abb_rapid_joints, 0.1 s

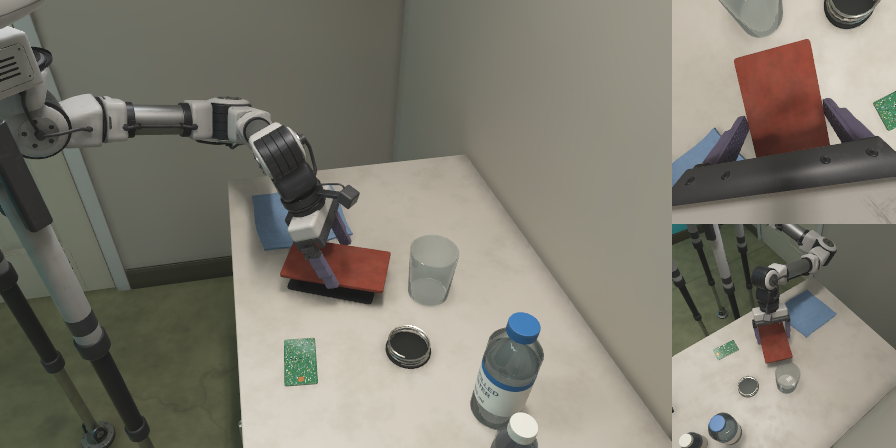R joints 20 73 75 112 121 97 -54, 409 -524 56, 16 -37 -92, -93 -37 -1, 97. Torso joints 610. Camera -132 -886 678, 64 43 -64, 56 -83 0
MoveAbsJ [19.8,73.4,75.1,111.9,121.2,97.0,-54.4], vmax, fine, tool0;
g_MoveTo 96.8;
Set_torso [610.0];

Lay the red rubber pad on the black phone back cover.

MoveAbsJ [19.7,72.3,76.4,112.2,122.2,95.6,-53.8], vmax, fine, tool0;
g_MoveTo 91.5;
